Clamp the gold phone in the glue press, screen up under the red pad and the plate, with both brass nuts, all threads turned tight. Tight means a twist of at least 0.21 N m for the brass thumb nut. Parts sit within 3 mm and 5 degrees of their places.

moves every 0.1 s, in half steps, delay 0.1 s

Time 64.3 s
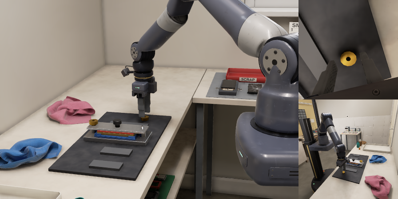C519 R488635603501600500535500594043e526518554

hold
R501502498
hold
hold
hold
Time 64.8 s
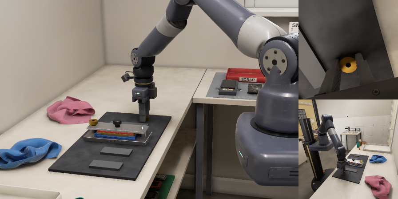C519 R488639602501600500535500594027e525520555

R503496499500498500500
R503480499500488500500
R501460498500474500500
R499436493500450500500
R499424486500430500500
R501438466500412500500
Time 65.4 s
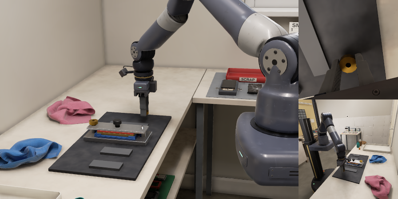C519 R488633602501600500521500598027e526515553

R499462444500398500500
R500484431500392500500
R499494428500392500500
R498498426500392500500
R499498424500392500500
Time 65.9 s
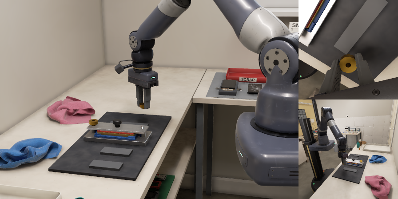C519 R487622588501600500430501571027e527503544

R499498424500392500500
R500500427500394500500
R499504428500396500500
R499508428500396500500
R499508440500414500500
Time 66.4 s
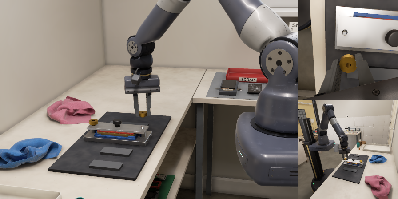C519 R487623568501600500402501478027e526497534

R500508459500440500500
R500504479500468500500
hold
hold
hold
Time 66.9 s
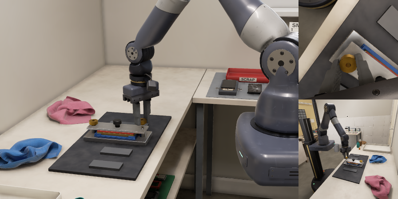C519 R486625558501600501424501435027e524495529

hold
hold
hold
R502500501
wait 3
R501504498500498500500
R501508498500496500500
R501510498
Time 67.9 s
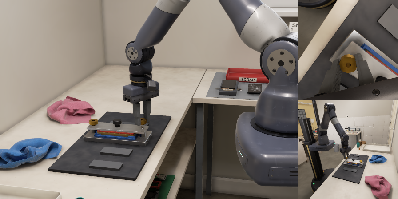C519 R486625558501600501424501435027e524496530

R502508501
R502508501
R503506499500508500500
R500504500500550500500
R500504500499594502500
